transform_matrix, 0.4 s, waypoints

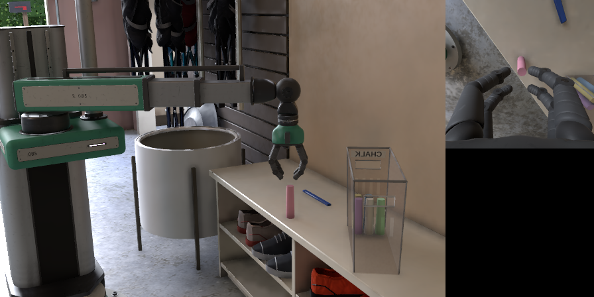R 458 614 140, 0 0 -100, 58 82 0, 28, tips 18 -22 147, 18 22 147, -18 22 147, -18 -22 147. Camera 1801 -251 632, -87 42 -25, 44 90 -3
matrix: -0.815 0.579 0.002 0.458 0.579 0.815 0.001 0.614 -0.001 0.002 -1.000 0.140; gripper: 0.028; thumb: 0.018 -0.022 0.147; index: 0.018 0.022 0.147; middle: -0.018 0.022 0.147; ring: -0.018 -0.022 0.147

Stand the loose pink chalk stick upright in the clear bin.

matrix: -0.820 0.573 -0.001 0.459 0.573 0.820 0.003 0.613 0.002 0.002 -1.000 0.130
